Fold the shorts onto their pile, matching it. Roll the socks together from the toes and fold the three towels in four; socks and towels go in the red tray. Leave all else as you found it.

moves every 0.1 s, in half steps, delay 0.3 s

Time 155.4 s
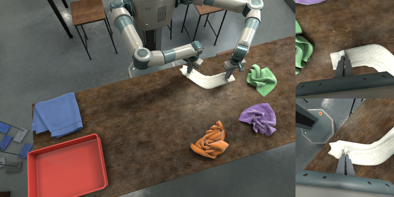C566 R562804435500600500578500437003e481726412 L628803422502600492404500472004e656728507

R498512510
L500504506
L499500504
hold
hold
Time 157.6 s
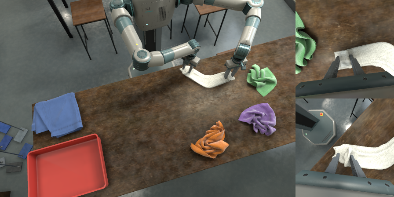C566 R559807441500600500578500438042e480728411 L634807427502600491404500472043e658728513

hold
R497476501 L497474503
R497452501 L497450503
R497434501 L497432501
R492432499 L495432502500500500503
R467440481e468462490 L484442509496504499500
R439450459e431462480 L471454519492510499500
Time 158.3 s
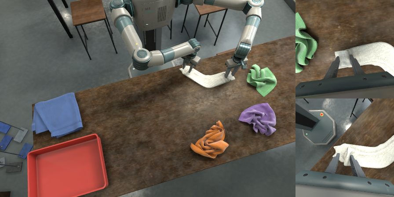C566 R559804441500600500578500438042e480725411 L634804427502600491404500472043e658727513

R418456445e409468475 L461460524488512498500
R411458442e404478478 L458464527485514499503e509494531
R411456442 L458462525485514499500
R411456442 L461464528487514499500
R411458442 L461466528487514499500
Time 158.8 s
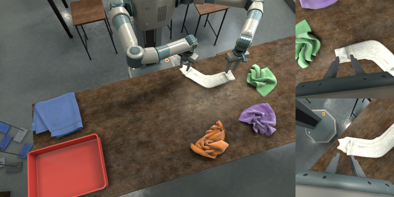C566 R550791435500600500578500437042e470716408 L630792429503599487403499477046e659724517

R411458442 L460464525487514499500
R411458442 L458464525485514499500
R411458442 L458464527487514499504
R411456442 L458464527487514499500
R411458442 L459464527487514499500
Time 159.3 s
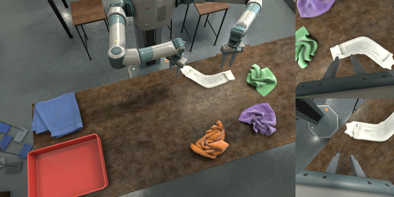C566 R531782421500600500578500437042e447712405 L621784435502597476401499488049e661722525

R411458442e416482513 L459462527485514499500
R413458443 L459462527485514499503
R411456442 L458464527487514499500
R416460446 L460466525487512499500
R442472462 L472476517492508499500
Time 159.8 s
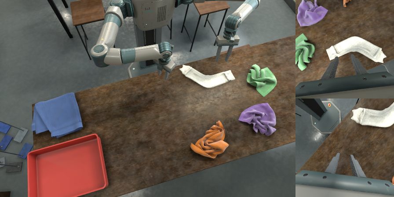C566 R511772408500600500578500438042e426709406 L612776440500594465400499499053e662721532

R470486482
R493496497
hold
hold
hold
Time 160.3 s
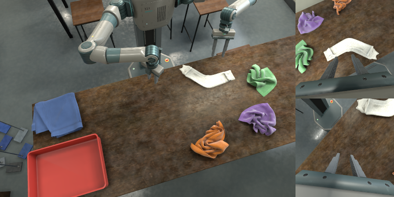C566 R496765397500600500578500438042e412706410 L605770445498591458400501506056e662720537

hold
L467510485490510503503
L439522468481520505504
L418530456476526508500
L413532454473528509500e497520469
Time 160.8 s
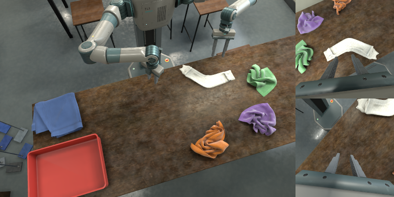C566 R496765397500600500578500437042e413706410 L605770444497591458400500506056e662720536

L413530454473528509500
L412530455471528508504
L412530455471528508500
L411532457471528508503
L411532457473528509500
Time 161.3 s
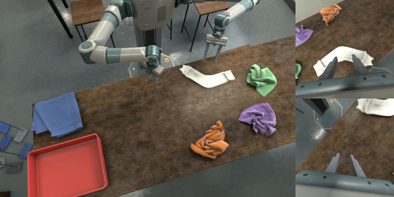C566 R496765397500600500578500437042e413706409 L592776436486583446403498522060e662724531

L414530461473526509500
L433530479474522511500
L452532503473518513500
L464534520475516516500
L468532526476514517500
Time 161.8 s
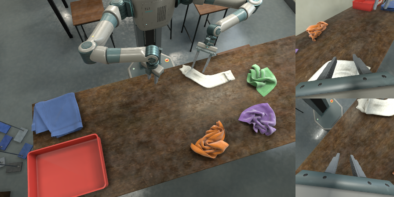C566 R496765397500600500578500437042e413706409 L571784425467568434411499545067e660733521

L468532526476514517500
L469532525477514515500
L474530522480512514500e492562542
L477524521482510512500e489562539
L479520520485510511500e486568542
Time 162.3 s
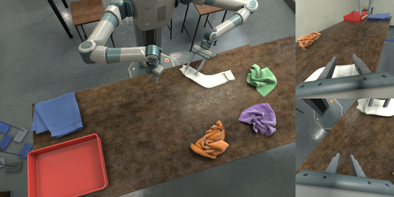C566 R496765397500600500578500437042e413706410 L561791427451550428417499556067e660746528

L486520518489506506500e487556538
L497520520e490540532
L503520520e494524528
L505522521e496518528
L505522521e494516526
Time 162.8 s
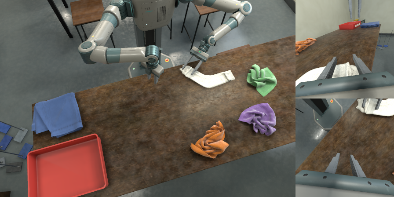C566 R496765397500600500578500437042e413706410 L557798432441535427422500563067e658759538

L505522521e494514526
L503520514e495514518
L502518507e495514509
L499518502e495516502
L497518501e496514500
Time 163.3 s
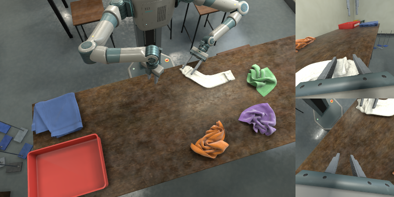C566 R496765397500600500578500437042e413706409 L558803436441534427422500563067e656764545

Le496510499
L497504503
hold
hold
L499502502502500501491
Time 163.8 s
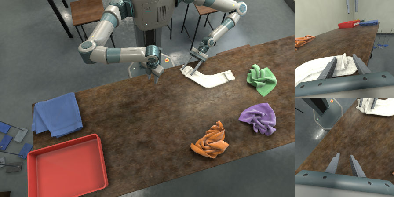C566 R496765397500600500578500437042e413706410 L558806437441534427422500563067e655766547

hold
hold
hold
L497502503502500501492
Le498506499
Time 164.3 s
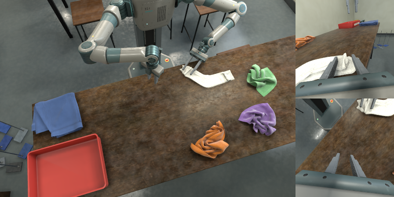C566 R496765397500600500578500437042e413706409 L558806437441534427422501563058e655767547

hold
hold
hold
hold
L499502502503500499490
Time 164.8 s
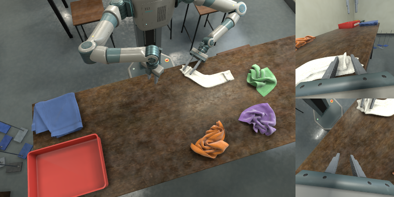C566 R496765397500600500578500437042e413706409 L558806437441533427422500563050e655768547

Le499504497
hold
L497500503
hold
hold
hold
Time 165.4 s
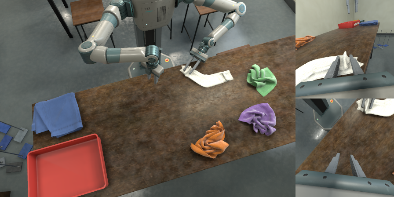C566 R496765397500600500578500437042e413707410 L558806437441534427422500563040e655768548

L499502504500500500493
hold
L499500502
L497500501
L497500501502500501491
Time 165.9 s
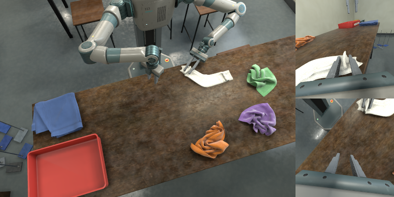C566 R496765397500600500578500437042e413706410 L558806437441534427422501563033e655768548

hold
hold
hold
L499500504503500499492
hold
hold
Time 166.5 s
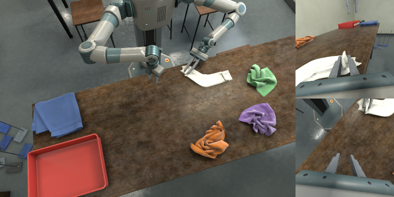C566 R496765397500600500578500437042e413706410 L558806437441534427422500563024e655769548

L499500502500500500500
L499500502500500500493
hold
L497498501500500500497
hold
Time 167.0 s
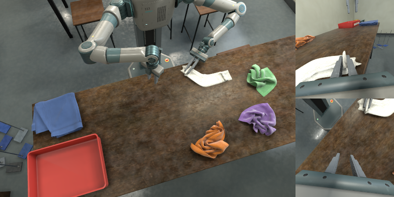C566 R496765397500600500578500437042e413706410 L558806437441534427422500563017e655768548

hold
hold
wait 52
L496488500501500498500
L496476499
L495466496503500499500
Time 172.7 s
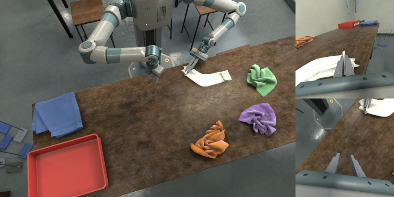C566 R496765397500600500578500437042e413706410 L558806437441534427422500563006e655768548

L496464494503500499500
L494464493
L493464495501500498500
L493464495501500498500
L496464494501500498500
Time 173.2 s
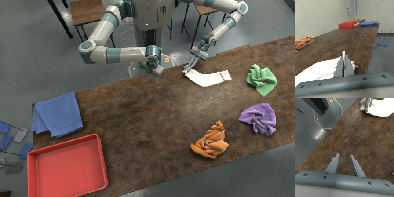C566 R496765397500600500578500437042e413706410 L558801436441536427422500563006e656765546

L494466493
L496466494503500499500
L506466490500498500500
L520466486497496501500
L528468483
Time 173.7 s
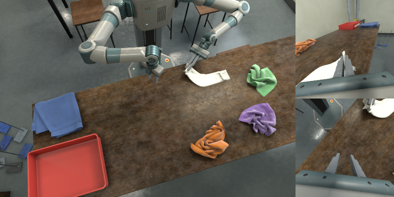C566 R496765397500600500578500437042e413706410 L557793434442537427422500563006e657762542

L532468483497494503500
L533468481497494503500
L531468480495494502500
L531466480495494502500
L531468482495494502500
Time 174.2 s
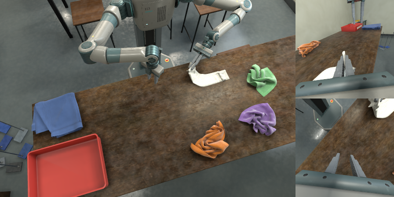C566 R496765397500600500578500437042e413706410 L563786430444535425420500560006e659757542

L531466482497494503500
L532468483497494503500
L537474482497494503490
L543482482497494503500
L546486481497494503500
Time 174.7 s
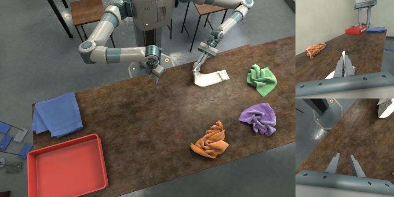C566 R496765397500600500578500437042e413706410 L570779426446532422418500557006e660752544

L548488482497496503500
L550486483497496503500
L547488484496494505500
L547488484496494505500
L548488482497494503500
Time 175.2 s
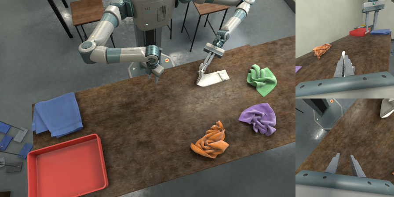C566 R496765397500600500578500437042e413706410 L580776421448529419416499554005e661747546

L548486482497496503500
L545488483497496503500
L532490489
hold
L502496501500498500500
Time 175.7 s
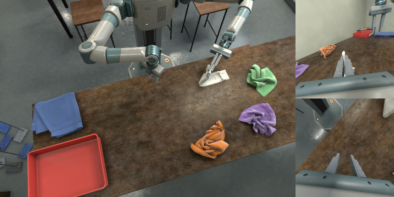C566 R496765397500600500578500437042e413706410 L592773417450525417414498551005e662741548

hold
hold
hold
hold
hold
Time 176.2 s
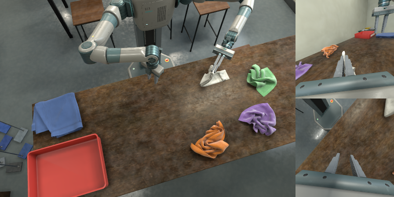C566 R496765397500600500578500437042e413706410 L595773416451524416413497549005e662738548

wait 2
L494494500496500500500
L494490500492498503500
L496488500490496505500
L497486501490496505500
L499484502487496506500
L502482501485494505500
L499482502484494507500
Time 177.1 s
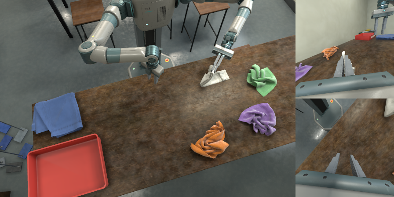C566 R496765397500600500578500437042e413706410 L594771416452520415413498549005e662742549

L500480500483492506500
L500478500483494506500
L502478501482494508500
L499478502482494508500
L499480502482492508500
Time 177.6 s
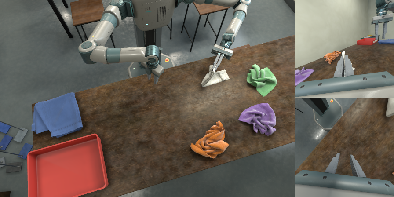C566 R496765397500600500578500437042e413706410 L594768416454508411411499546005e659756553

L499480502483492506500
L499480502487494512500
L499486502499498530500
L499492502515502551500
L499496502527506564500
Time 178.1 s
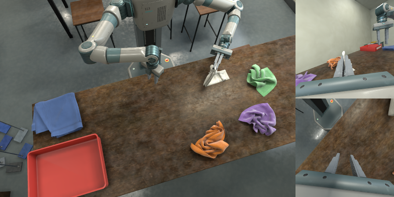C566 R496765397500600500578500437042e413707410 L595764416459493409409500541005e652772557

L497496503530508567500
L497498503530508567500
L497498503530508567500
L497498501532508568500e504492495
L496498500532510568500
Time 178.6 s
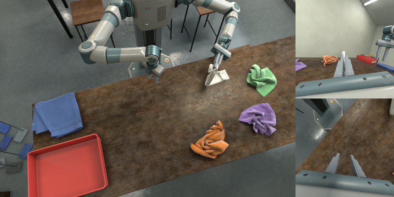C566 R496765397500600500578500437042e413706410 L595763416460489409419458541005e649778557

L497498501530508567500
L497498501529508569500
L497498503529508569500e493516497
L497496503530508567500
L497496503532508568500
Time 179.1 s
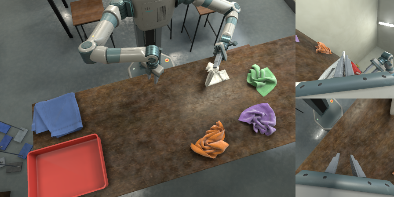C566 R496765397500600500578500437042e413706409 L595763416460490409456415529005e650777557

L497496501532508568500
L497496501529508569500
L497498501529508569500
L497498503530508567500
L497498503530508567500
